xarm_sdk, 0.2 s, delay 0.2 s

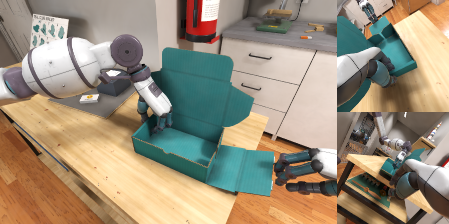R 633 -348 31, 0 52 -85, -1 85 52, 12, tips 21 42 153, 30 74 154, 6 74 154. L 649 56 38, -1 25 -97, -6 97 25, 5, tips 21 -46 152, 30 -70 153, 6 -72 153. Base. Camera 298 -211 441, 68 39 -62, 47 -88 -3
right.set_servo_cartesian([633.3, -348.4, 30.6, 148.8, 0.2, -179.5])
right.set_gripper_position(85)
right.move_thumb(21.1, 41.8, 153.4)
right.move_index(30.0, 73.9, 154.4)
right.move_middle(5.8, 74.2, 154.2)
left.set_servo_cartesian([648.7, 56.0, 38.3, 165.6, 0.4, -176.5])
left.set_gripper_position(35)
left.move_thumb(20.9, -45.7, 152.3)
left.move_index(29.9, -69.8, 152.9)
left.move_middle(5.9, -72.1, 153.1)
base.move(0.0, 0.0, 0.0)

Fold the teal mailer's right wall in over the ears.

right.set_servo_cartesian([634.2, -316.9, 46.8, 144.7, 0.2, -180.1])
right.move_thumb(21.1, 41.4, 152.7)
right.move_index(30.0, 74.1, 154.5)
right.move_middle(5.8, 74.4, 154.3)
left.set_servo_cartesian([648.5, 56.8, 30.9, 165.3, 0.4, -176.4])
left.set_gripper_position(0)
left.move_thumb(24.9, -69.8, 143.3)
left.move_index(29.3, -58.0, 148.4)
left.move_middle(6.2, -65.5, 150.4)
